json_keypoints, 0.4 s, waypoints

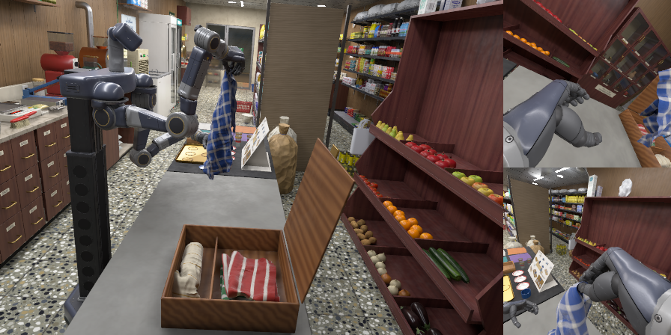R 520 -90 648, -1 66 -75, 77 48 42, 0, tips 16 37 125, 21 49 125, 4 47 126, -12 47 122, -27 50 108. L 443 191 236, 24 -93 -26, -97 -25 0, 70, tips 14 -4 124, 21 -89 126, 4 -89 126, -12 -90 122, -28 -91 108. Base. Camera 590 -1517 745, 3 94 -33, 100 0 8
{"right": {"points": [521.1, -169.7, 737.7, 512.4, -95.2, 643.5, 527.8, -85.5, 651.8], "thumb": [15.6, 36.6, 124.8], "index": [20.6, 49.5, 125.3], "middle": [4.3, 46.9, 125.8], "ring": [-12.1, 47.2, 121.8], "little": [-27.0, 50.1, 108.5]}, "left": {"points": [414.0, 303.4, 266.9, 399.3, 180.0, 235.6, 486.7, 202.5, 235.7], "thumb": [14.5, -3.8, 124.1], "index": [21.4, -88.9, 125.7], "middle": [3.6, -89.0, 125.5], "ring": [-12.4, -89.7, 121.9], "little": [-27.6, -91.3, 108.4]}, "base": [0.0, 0.0, 0.000]}

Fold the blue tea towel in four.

{"right": {"points": [522.5, -163.0, 743.5, 513.0, -97.3, 643.0, 526.3, -85.2, 651.7], "thumb": [17.1, 58.6, 116.2], "index": [19.6, 37.2, 120.6], "middle": [4.7, 41.5, 122.6], "ring": [-12.1, 47.6, 121.8], "little": [-27.0, 50.6, 108.5]}, "left": {"points": [414.2, 303.4, 267.0, 399.5, 179.9, 235.7, 486.8, 202.5, 235.8], "thumb": [14.6, -3.8, 124.1], "index": [21.4, -89.1, 125.7], "middle": [3.7, -89.2, 125.5], "ring": [-12.4, -89.9, 121.9], "little": [-27.7, -91.3, 108.4]}, "base": [0.0, -0.2, 0.000]}
